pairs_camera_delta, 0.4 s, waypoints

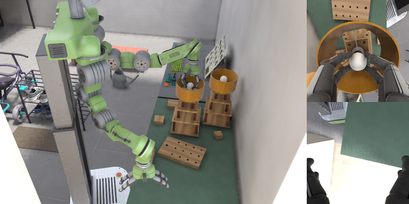R -41 378 1190, -1 81 59, 100 -5 8, 126, tips 19 -101 127, 18 102 129, -18 102 129, -18 -102 129. L 227 -103 1637, -1 81 59, -91 -25 32, 27, tips 18 22 147, 18 -21 147, -18 -21 147, -18 22 147. Base. Camera 1228, 1 -81 -59

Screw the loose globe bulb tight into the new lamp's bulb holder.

R: position x=+0 y=+0 z=+0 thumb thumb_x=+0 thumb_y=+0 thumb_z=+0 index index_x=+0 index_y=+0 index_z=+0 middle middle_x=+0 middle_y=+0 middle_z=+0 ring ring_x=+0 ring_y=+0 ring_z=+0 | L: position x=-1 y=+3 z=+2 rotation rx=-0.2 ry=+21.6 rz=+16.0 grip=-20 thumb thumb_x=+0 thumb_y=-24 thumb_z=-11 index index_x=+0 index_y=+31 index_z=-16 middle middle_x=+0 middle_y=+32 middle_z=-16 ring ring_x=+0 ring_y=-35 ring_z=-17 | base forward=+0 left=+0 turn_left=+0.0
